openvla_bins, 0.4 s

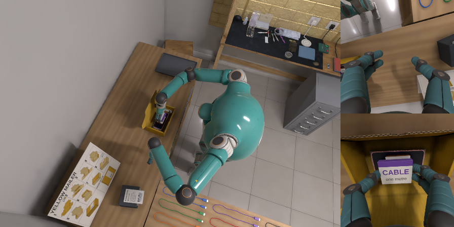R -70 17 1616, -4 48 87, -37 80 -46, 64, tips 0 -44 145, 12 38 147, -12 38 147. L -92 270 1372, -4 47 88, -58 71 -40, 62, tips 0 40 145, 12 -39 147, -12 -39 147. Base. Camera 1510, 4 -47 -88

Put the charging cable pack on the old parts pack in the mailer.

128 136 143 128 128 128 100 128 128 128 128 128 128 128 128 128 128 128 128 128 128 128 127 128 128 128 128 128 128 128 128 128 128 128 128
